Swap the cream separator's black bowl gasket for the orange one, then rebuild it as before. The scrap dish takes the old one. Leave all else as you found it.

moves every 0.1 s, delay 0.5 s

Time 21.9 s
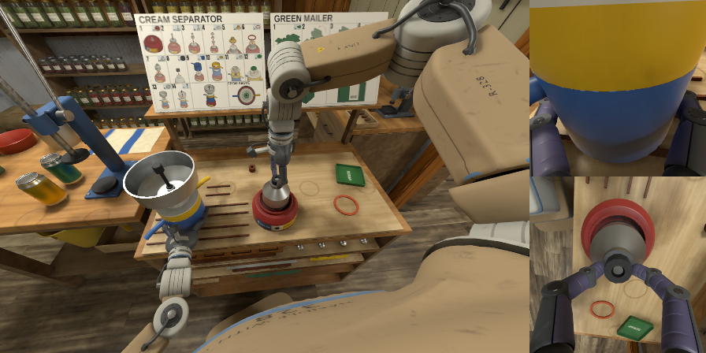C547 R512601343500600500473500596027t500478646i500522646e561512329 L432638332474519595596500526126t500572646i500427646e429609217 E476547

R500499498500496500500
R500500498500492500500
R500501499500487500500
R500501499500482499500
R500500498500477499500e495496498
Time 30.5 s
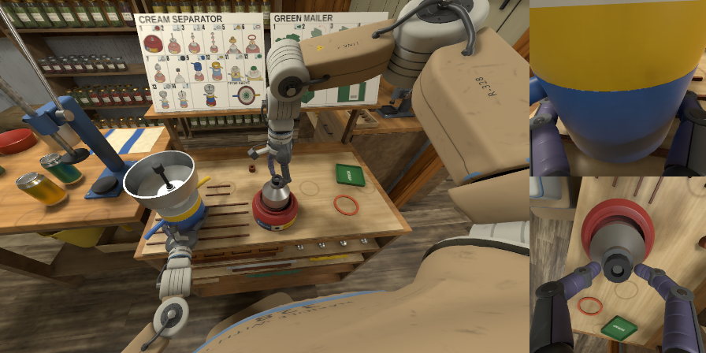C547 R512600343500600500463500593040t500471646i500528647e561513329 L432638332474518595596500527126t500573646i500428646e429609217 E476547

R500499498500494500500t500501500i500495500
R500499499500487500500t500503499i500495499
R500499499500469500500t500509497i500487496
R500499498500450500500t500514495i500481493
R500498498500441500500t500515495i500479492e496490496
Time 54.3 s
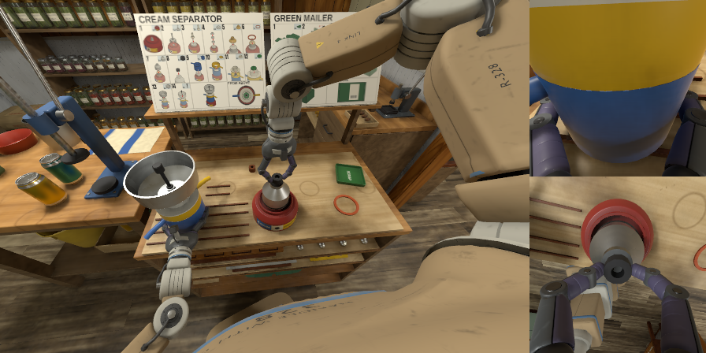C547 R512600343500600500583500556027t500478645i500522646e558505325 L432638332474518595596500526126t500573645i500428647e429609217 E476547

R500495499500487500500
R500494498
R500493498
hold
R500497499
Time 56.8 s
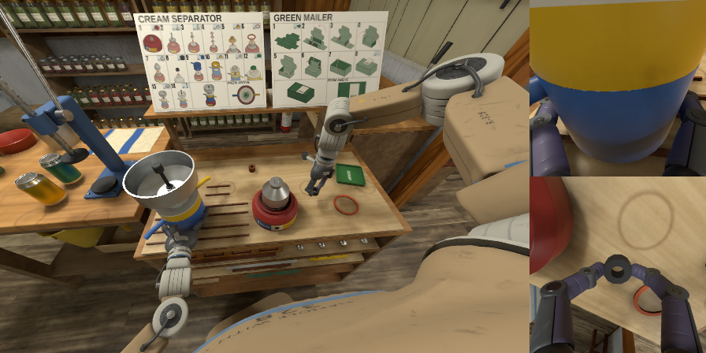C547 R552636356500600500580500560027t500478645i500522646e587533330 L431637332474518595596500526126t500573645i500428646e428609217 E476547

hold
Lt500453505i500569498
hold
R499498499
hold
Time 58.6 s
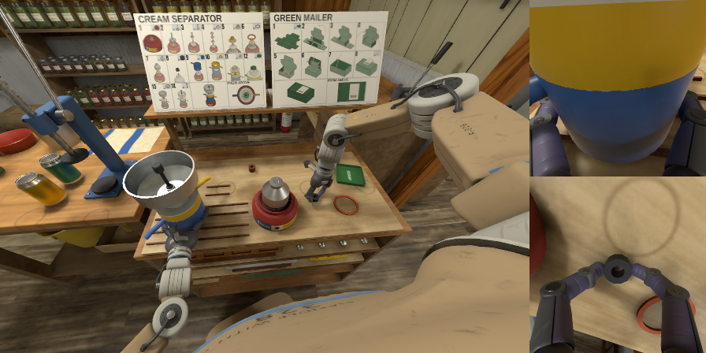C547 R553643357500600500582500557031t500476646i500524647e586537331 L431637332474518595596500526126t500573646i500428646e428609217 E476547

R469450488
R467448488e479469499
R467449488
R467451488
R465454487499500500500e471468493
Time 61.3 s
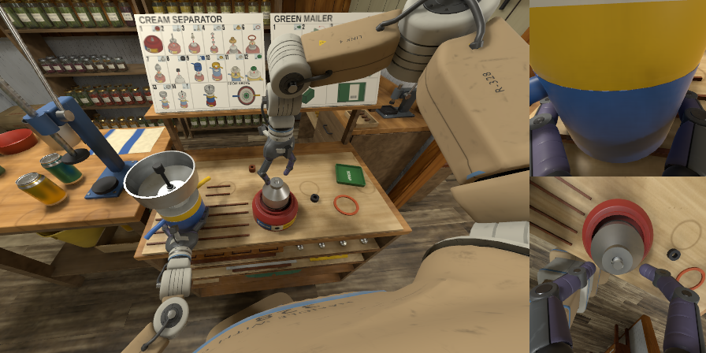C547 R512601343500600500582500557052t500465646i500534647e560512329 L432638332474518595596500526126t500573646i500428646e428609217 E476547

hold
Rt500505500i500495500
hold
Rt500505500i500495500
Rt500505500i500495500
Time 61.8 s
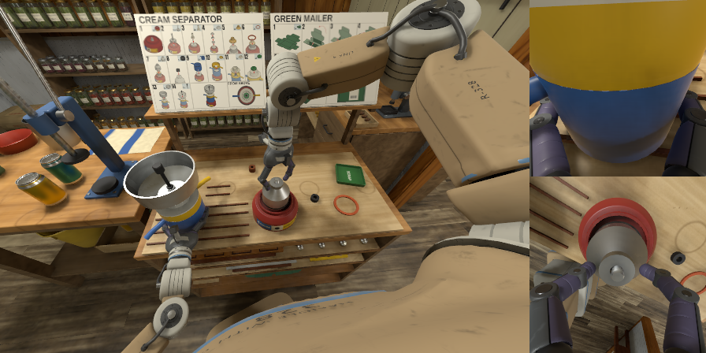C547 R512605343500600500582500557052t500465646i500534647e560514329 L432638332474518595596500526126t500573646i500428646e428609217 E476547

Rt500500501i500495500
Rt500499500i500495500
Rt500505499i500493498
Rt500514496i500484495
Rt500521493i500474490
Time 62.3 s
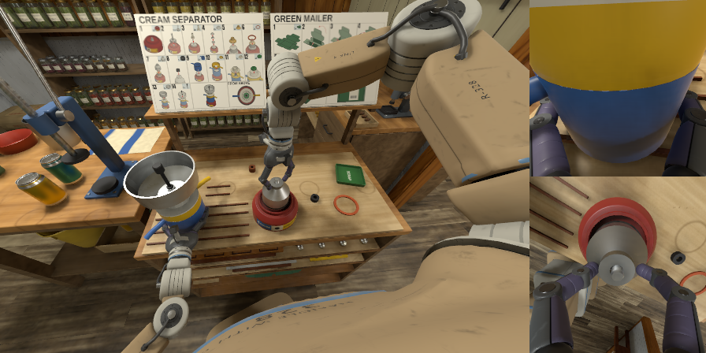C547 R512605343500600500582500557041t500471646i500529647e560514329 L432638332474518595596500526126t500573646i500428646e428609217 E476547

Rt500521493i500473489
Rt500521493i500471489
hold
hold
R500486499
R499472499
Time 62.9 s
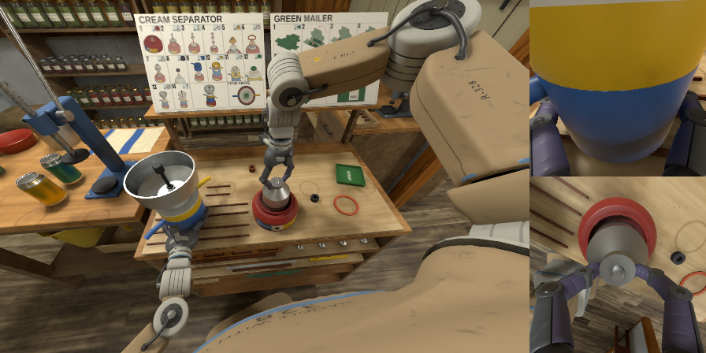C547 R512605343500600500582500557036t500473646i500526646e560514329 L432638332474518595596500526126t500573646i500428646e428609217 E476547

R499458498500501500500e500472488
R501450500e499465483
R505448507500502500500e499468483
R509456516500503500500e498476486
R516475529500503500500e496487492 Li500568498
R521496539500503499500e494502501
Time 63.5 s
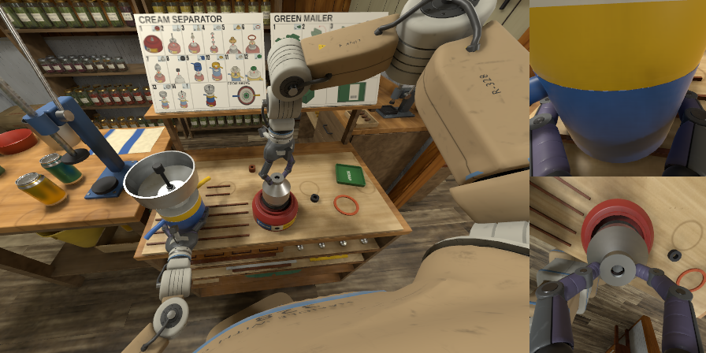C547 R512595343500600500583500556036t500473646i500526646e561508327 L432638332474518595596500526126t500573646i500428646e428609217 E476547

R521517538500504499500
R518532533501504500500
R515542528501504500500
R514544524501504500500
R512545522501503500500e495538515
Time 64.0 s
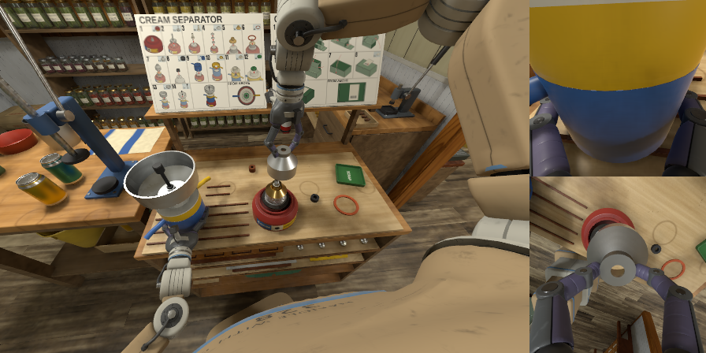C547 R518579354500600500585500552036t500473646i500526646e561498321 L432638332474518595596500526126t500573646i500428646e429609218 E476547

R513546522501503500500e493542514
R512547522501503500500e489543511
R510546520501503500500e486543508
R508541513501503500500e487540504
R505536507e489533502
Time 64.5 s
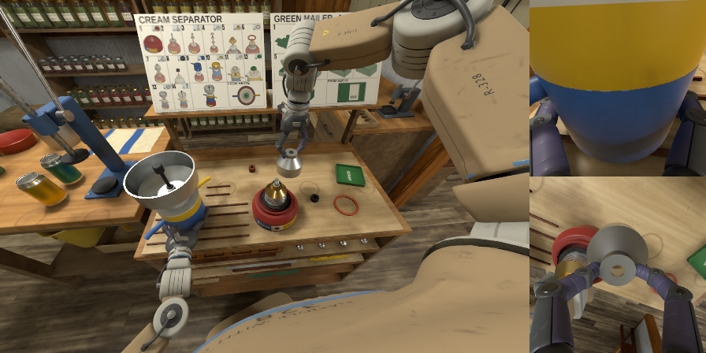C547 R526600370500600499589500547036t500473646i500526646e559513329 L432638332474518595596500526126t500573646i500428646e428609217 E476547

R502526503501501500500
R500517500
R500507498
hold
hold
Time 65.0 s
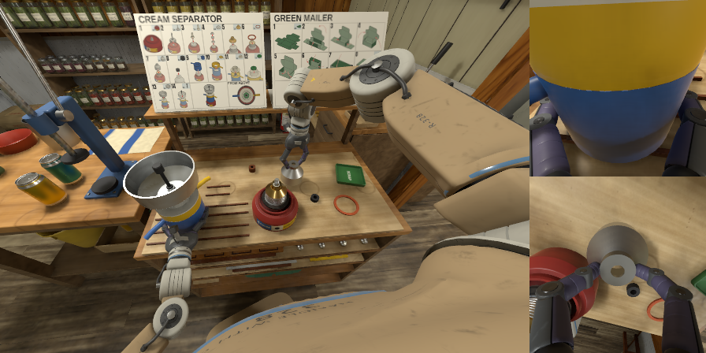C547 R531623379500600499591500542036t500473646i500526646e554533332 L432638332474518595596500526126t500573646i500428646e428609217 E476547

hold
hold
hold
R500498497
hold
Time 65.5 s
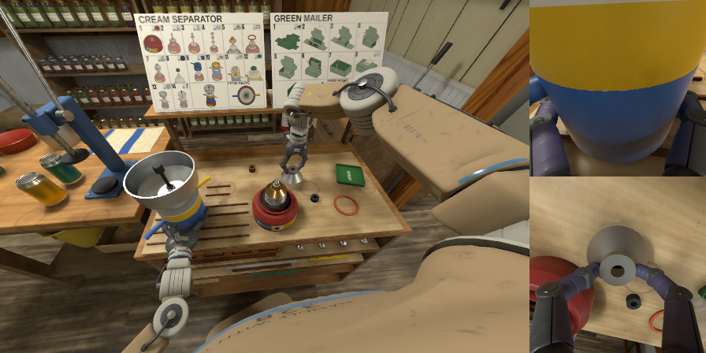C547 R531628380500600500591500542036t500473646i500526646e553536332 L432638332474518595596500526126t500573646i500428646e428609217 E476547

R500498497
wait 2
R500498498t500516496i500478493
R500497498t500505499i500492498
R500496498t500499500i500501500
R500493498t500497500i500503500
R500485497t500495500i500504500
R498476494500501500500t500484500i500517500
R492469483500502500500t500487500i500515500
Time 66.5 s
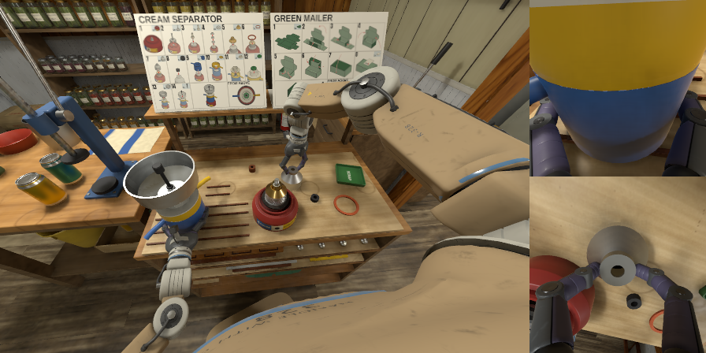C547 R531628379500600500591500542036t500473646i500526646e553536332 L432638332474518595596500526126t500573646i500428646e428609217 E476547

R486465471500503500500i500510500
R482463463500503500500
R480462459499504500500
R479464459499504500500e503473493
R479466458499504500500e498471491
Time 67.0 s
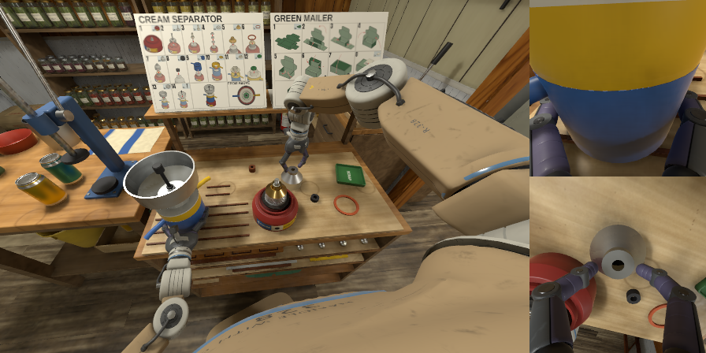C547 R530621378500600500591500541059t500461646i500537647e557529332 L432638332474518595596500526126t500573646i500428646e428609217 E476547

R478473457499504499500e494473490
R478481457499503499500e491481492
R482490464499502500500
R488495475499502500500
R494498487
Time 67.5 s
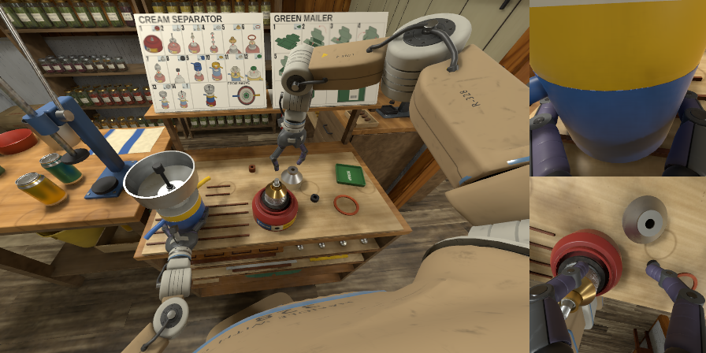C547 R520602360500600501594500535069t500457646i500543647e563514329 L432638332474518595596500526126t500573646i500428646e428609217 E476547

hold
hold
hold
hold
hold
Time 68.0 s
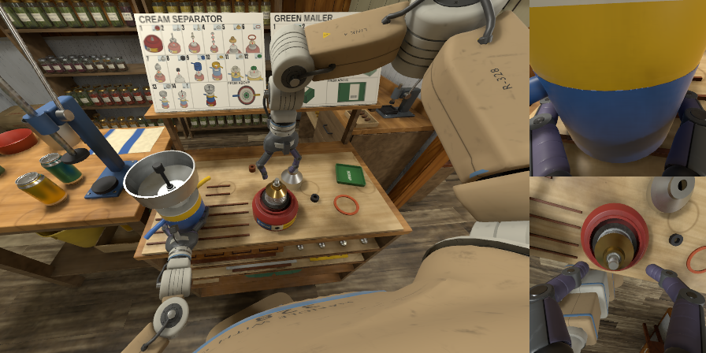C547 R512595343500600501595499530069t500457646i500543647e561508327 L432638332474518595596500526126t500573646i500428646e428609217 E476547

Rt500495501i500505501
Rt500485503i500515502
Rt500478502i500524501
Rt500476499i500525499
Rt500484497 Lt500452504i500567498
Ri500508498
hold
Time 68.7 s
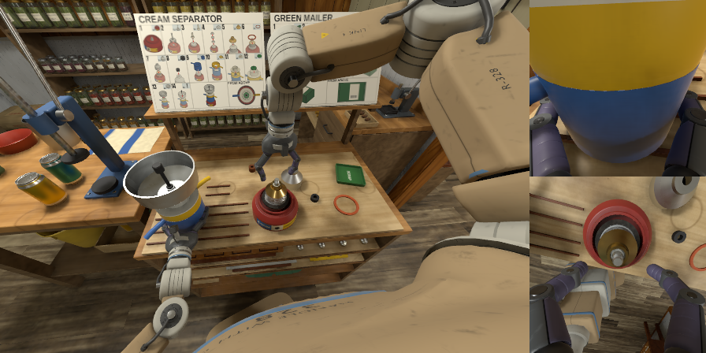C547 R512595343500600500595500530082t500450648i500549648e560508327 L432638332474518595596500526126t500573646i500428646e428609217 E476547

hold
R500511498t500505501i500495500
R500524499t500513500i500488500
R500535499t500512500i500489500
R500539499t500501500i500498501
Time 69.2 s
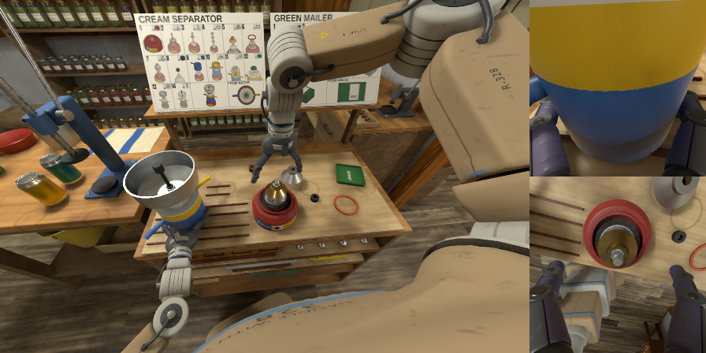C547 R512595343500600500595500530126t500426646i500573647e561508327 L432638332474518595596500526126t500573646i500428646e428609217 E476547

R500541499t500506502i500488502
R500537499t500500499i500498499
R500528499t500501499i500500498
R500518499t500500499i500500499
R500511499t500512501i500484501
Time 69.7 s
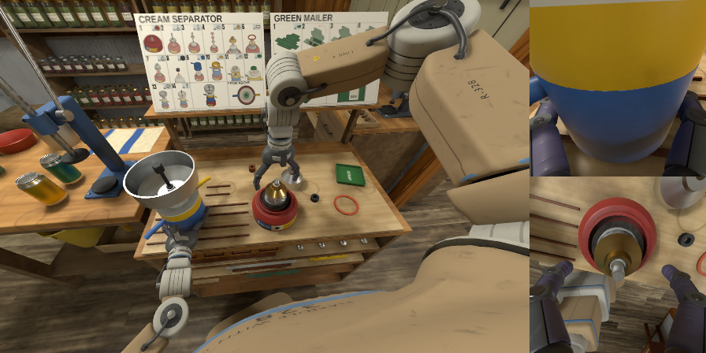C547 R512609342501600500595499530109t500437646i500563647e559517330 L432638332474518595596500526126t500573646i500428646e428609217 E476547

R500508498t500504501i500494501
Rt500497499i500505499
Ri500507499
Rt500495499i500507499
R502502499t500497499
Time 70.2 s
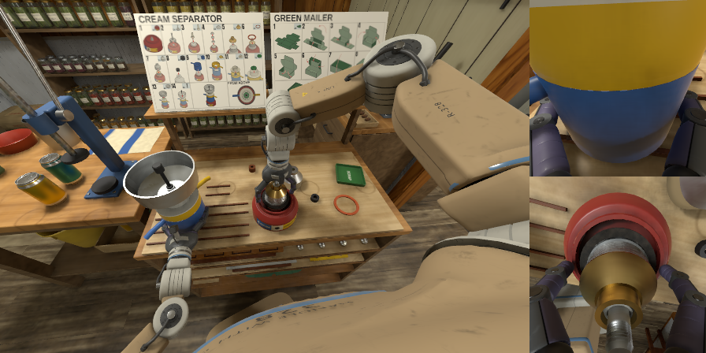C547 R512623343500600500595500530097t500442647i500555647e557526332 L432638332474518595596500526126t500573646i500428646e428609217 E476547

Rt500507500i500495500
R502499499i500487500
R502497499t500509501i500497501
Ri500493502
Rt500509501i500486502
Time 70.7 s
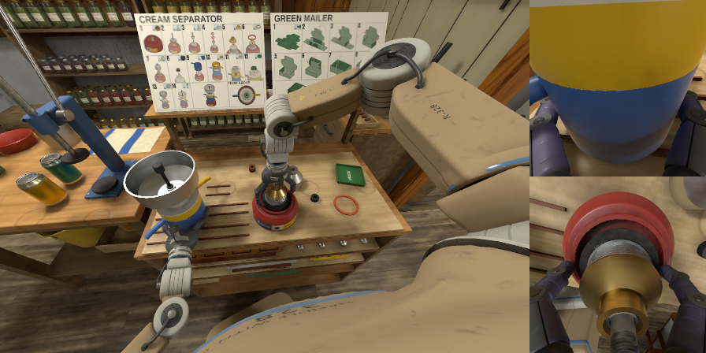C547 R511624343501600501595499531107t500438645i500561646e556526332 L432638332474518595596500526126t500573646i500428646e429609217 E476547

Rt500512501i500481501
Ri500482501
R500499499500497500500t500513501i500481501
R500499499500494500500
R500499499500491500500t500512500i500481500
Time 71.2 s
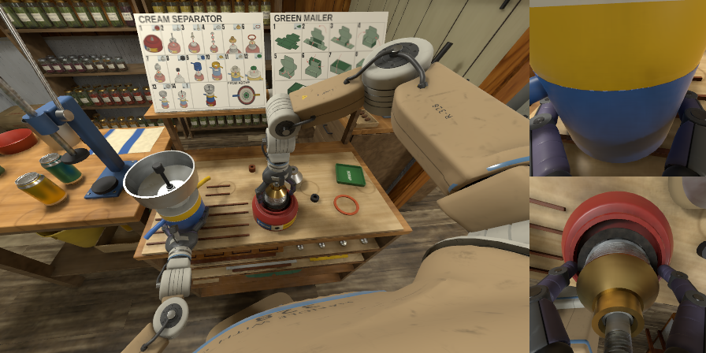C547 R512624343500600500595500530097t500443646i500557647e557526332 L432638332474518595596500526126t500573646i500428646e428609217 E476547

R500500499500488500500t500512500
R500500499500487500500
R500500498500488501500
R500500498500492501500
hold
hold
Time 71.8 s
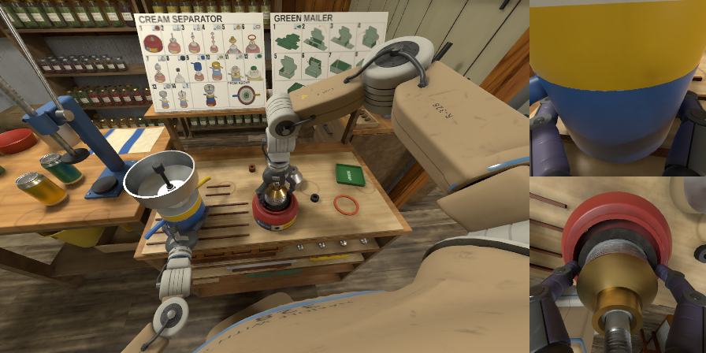C547 R512623343501600500592499539090t500446646i500553647e557525332 L432638332474518595596500526126t500573646i500428646e429609217 E476547

R500498499499499500500
R500495499
R500492499
R500489499
R500481499
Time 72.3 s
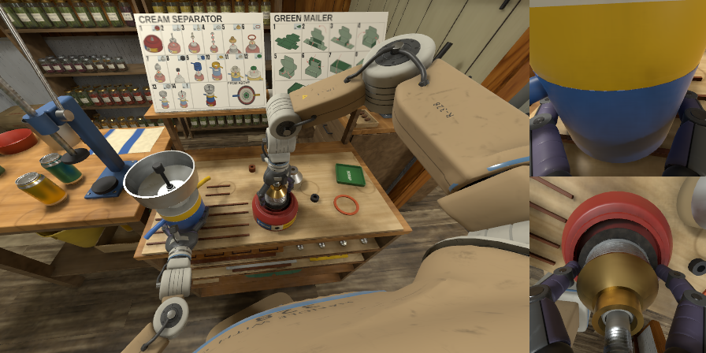C547 R512623343500600501586499551090t500447646i500553647e557525332 L432638332474518595596500526126t500573646i500428646e428609217 E476547

R500473499e502481496
R500466498500502500500
R500462498501505500500
R500455499501515501500
R503454500501524501500
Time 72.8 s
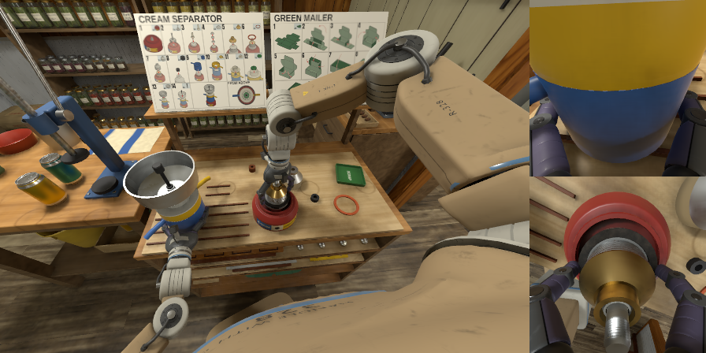C547 R512620343500600500586500551090t500447646i500553647e558522331 L432638332474518595596500526126t500573646i500428646e428609217 E476547

R514466505501529501500
R527480512502531502500e526491496
R535491517502532502500e531494496
R537496517501531502500e531498496
R536501517501531503500
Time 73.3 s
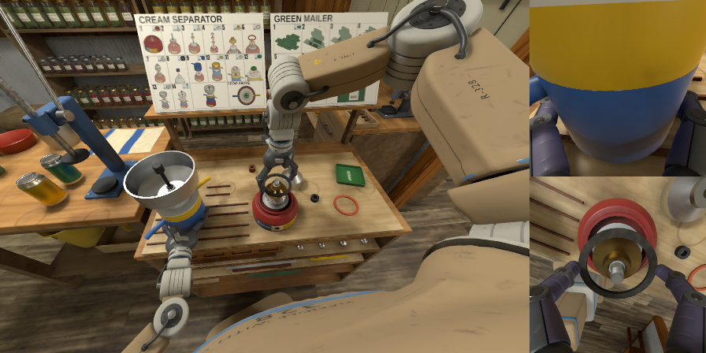C547 R512601343499600501592501538090t500447646i500553647e562510328 L432638332474518595596500526126t500573646i500428646e429609217 E476547

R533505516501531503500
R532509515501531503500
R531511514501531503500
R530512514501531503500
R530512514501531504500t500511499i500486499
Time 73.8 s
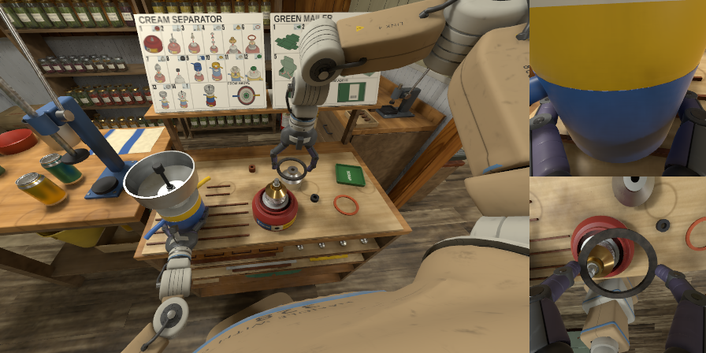C547 R529594352496600505597505477090t500447646i500553647e578508326 L432638332474518595596500526126t500573646i500428646e428609217 E476547

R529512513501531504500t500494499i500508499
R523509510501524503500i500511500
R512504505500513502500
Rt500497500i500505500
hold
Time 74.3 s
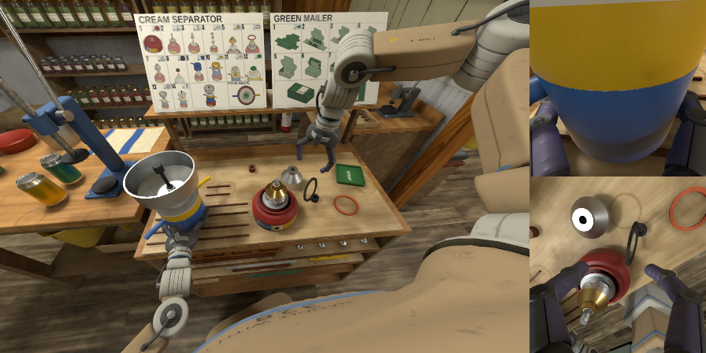C547 R544600359494599509573510432064t500458647i500539647e592516325 L432638332474518595596500526126t500573646i500428646e428609217 E476547

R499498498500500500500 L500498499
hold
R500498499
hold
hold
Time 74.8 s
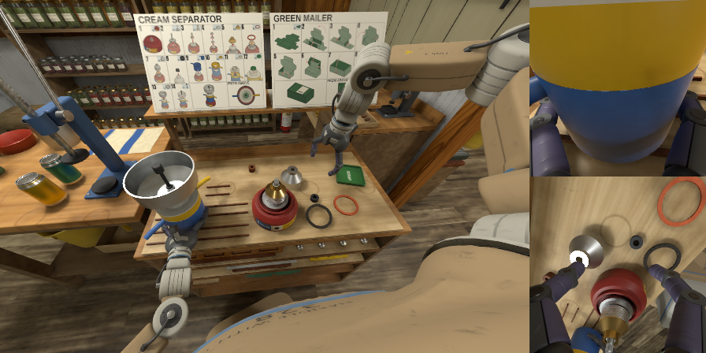C547 R551603363492599511550513415079t500451646i500547647e597519324 L431638332474518595596500526126t500573646i500428646e428609217 E476547

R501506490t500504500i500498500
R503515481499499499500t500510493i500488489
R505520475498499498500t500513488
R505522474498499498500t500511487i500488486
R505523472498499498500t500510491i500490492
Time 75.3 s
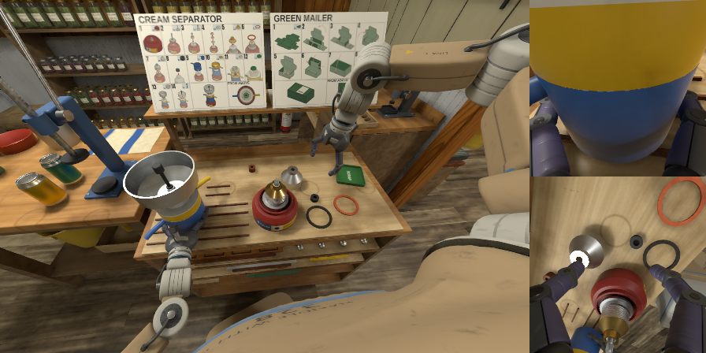C547 R551603363492599510550513414079t500451646i500548647e597519324 L432638332474518595596500526126t500573646i500428646e428609217 E476547

R505524472498498498500i500490495
R505524472497498498500i500491498
R505523473497499498500t500503499
R505522473498499498500t500505499i500495500
R505522473498499499500t500508500
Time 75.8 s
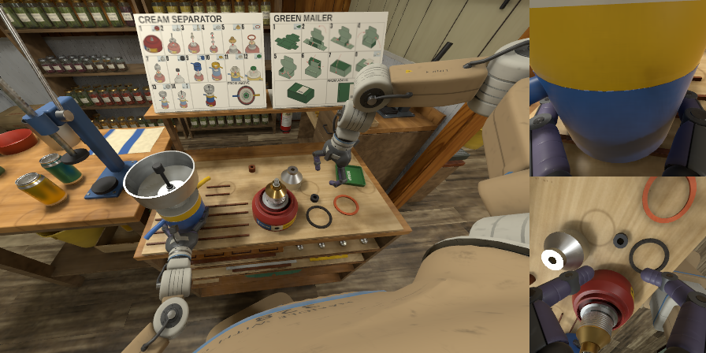C547 R554614352495600508552509415046t500468632i500531632e601524323 L432638332474518595596500526126t500573646i500428646e428609217 E476547

R505523472498498499500t500504499i500498499
R505523473498498498500t500502500i500499500
R505520476498499498500t500499499i500497499
R504516480t500501499i500493498
R502508488499500500500t500501500i500499500
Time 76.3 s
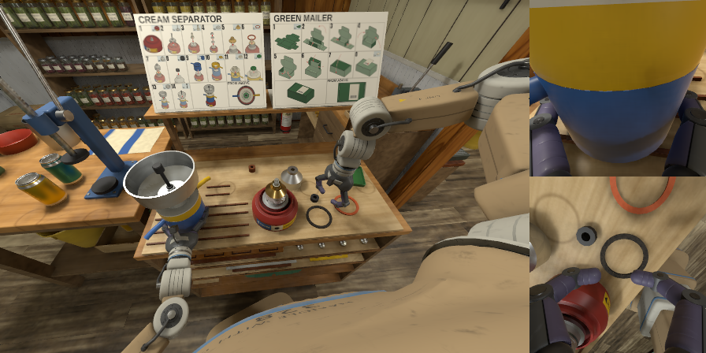C547 R557627338498600503554504416028t500476630i500521631e603531323 L432638332474518595596500526126t500573646i500428646e428609217 E476547

R500501495i500502501
Rt500501501
hold
hold
hold
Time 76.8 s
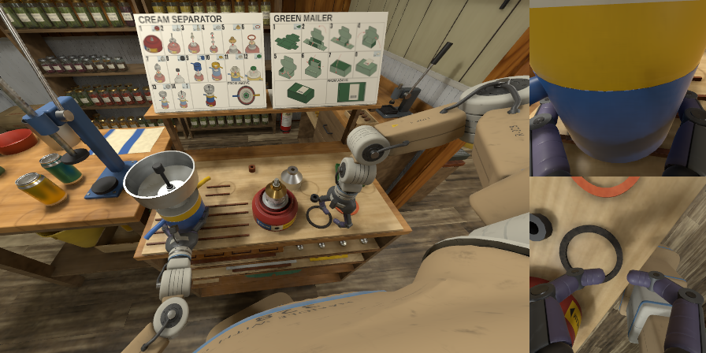C547 R559637328500600500556500417021t500479629i500516629e603536323 L432638332474518595596500526126t500573646i500428646e428609217 E476547

R500499500
hold
hold
R499498499
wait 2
R499509498
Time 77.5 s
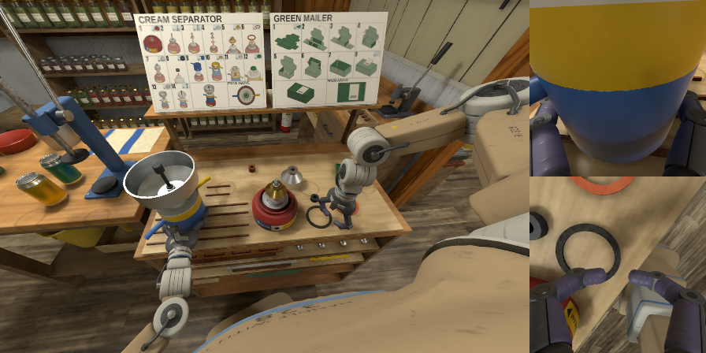C547 R559637328500600500556500417023t500479630i500519630e603536323 L432638332474518595596500526126t500573646i500428646e428609217 E476547

R499519498e496516502 Lt500451504i500566499
R499523498e497522501
R500520499
R500514499
R500508499
L499498498
hold
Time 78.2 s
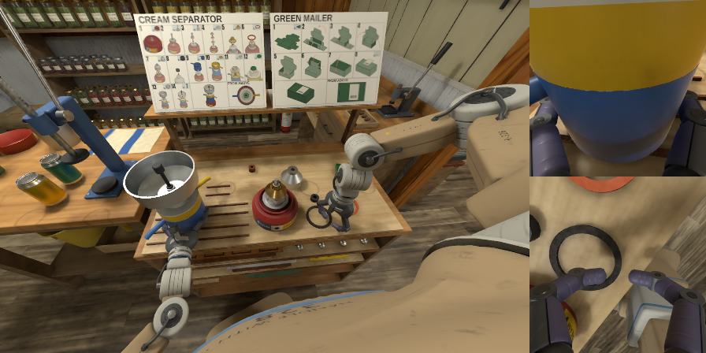C547 R559645327500600500556500417023t500479630i500519630e602541324 L432638332474518595596500526126t500573646i500428646e428609217 E476547

hold
hold
Rt500505500i500495500
hold
R499499499t500505500
Rt500503500i500495500
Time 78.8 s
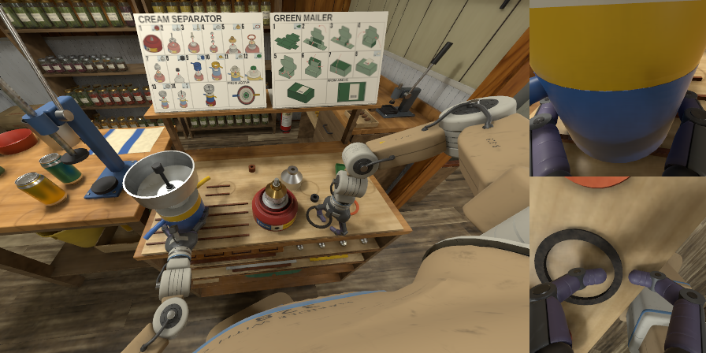C547 R559648328500600500556500417023t500479630i500520630e601545324 L431637332474518595596500526126t500573646i500428646e428609217 E476547

hold
R500500498t500503500i500495500
Rt500503500i500495500
R500499499t500503500
Rt500504500i500496500
Rt500499500i500499500
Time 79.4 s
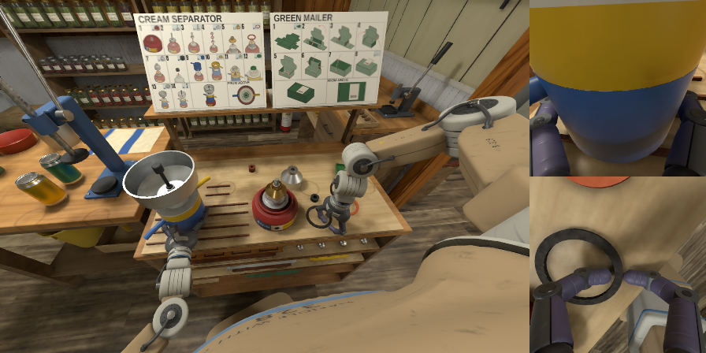C547 R559648328500600500556500417011t500485630i500513630e601545324 L431637332474518595596500526126t500573646i500428646e428609217 E476547

Rt500501499i500496498
Rt500501498i500495497
Rt500503499
Ri500496498
hold
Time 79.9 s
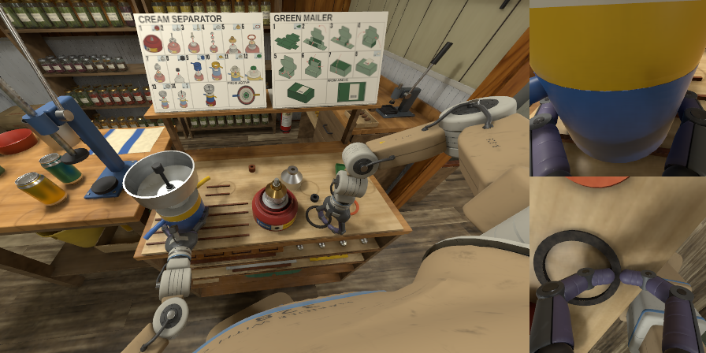C547 R559648328500600500556500417005t500488630i500510630e602545324 L431637332474518595596500526126t500573646i500428646e428609217 E476547

hold
R500496498
R499493498
R499491499
R500488499
R500482498
R501477501
R508476510t500503498i500497499
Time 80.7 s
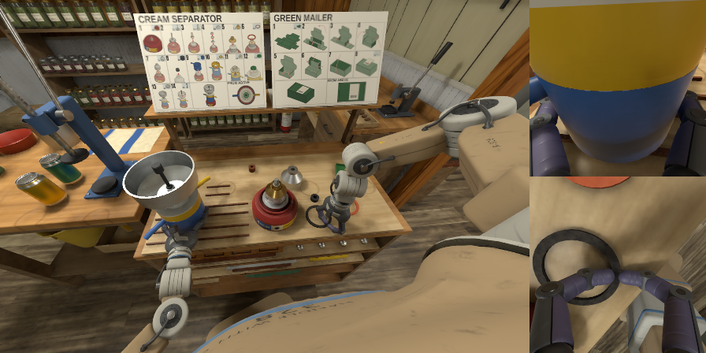C547 R559647327500600500556500417003t500489630i500509630e602544324 L431637332474518595596500526126t500573646i500428646e428609217 E476547

R518479521500500499500t500502498i500498500
R526486530
R530491535501500499500
R531494536t500502499
R531494536501500498500
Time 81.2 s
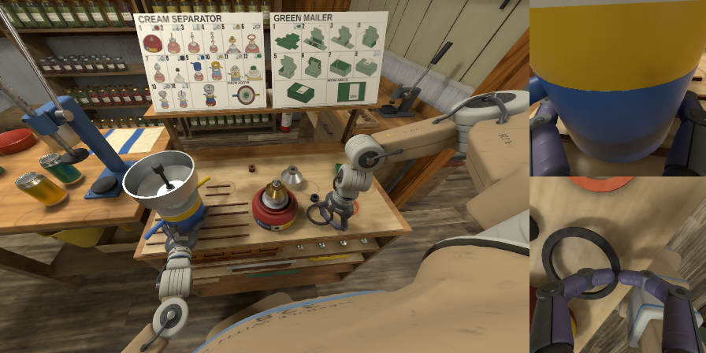C547 R561638329500600500556500417003t500488630i500508629e605540322 L432637332474518595596500526126t500573646i500428646e428609217 E476547

R531495535501500498500
R531495536e494494504
R531495535502500499500t500503499i500497499e492497505
R530494536502500498500i500496498e488498510
R530494534t500503498
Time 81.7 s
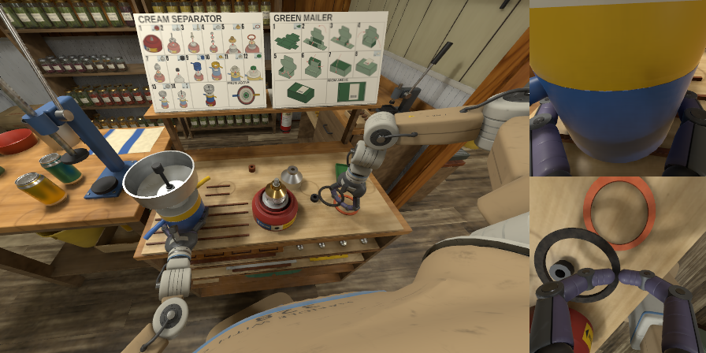C547 R576634348501600500556500417003t500489630i500508630e611537318 L431637332474518595596500526126t500573646i500428646e428609217 E476547

R530493536502500498500t500504498i500495498
R530496534
R527498531
R518505520
R508511509
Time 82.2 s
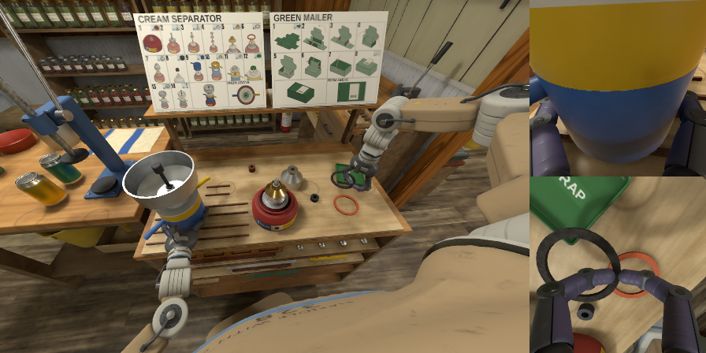C547 R591632365503600501556500417003t500489630i500509630e606536321 L431637332474518595596500526126t500573646i500428646e428609217 E476547

R502509501501500499500
hold
hold
hold
hold
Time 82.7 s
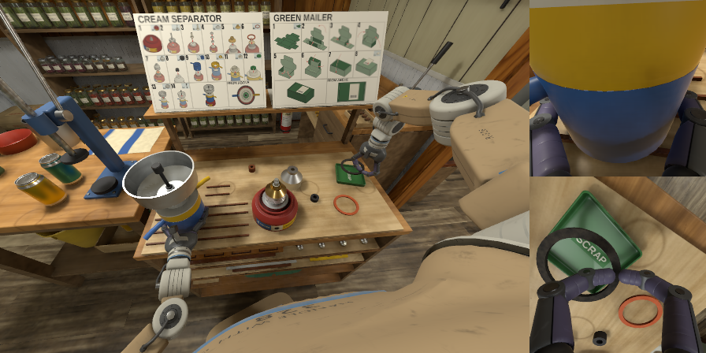C547 R603633380504600502556500417003t500489630i500509631e593542328 L431638332474518595596500526126t500573646i500428646e428609216 E476547

R499498497
R499498496
hold
hold
hold
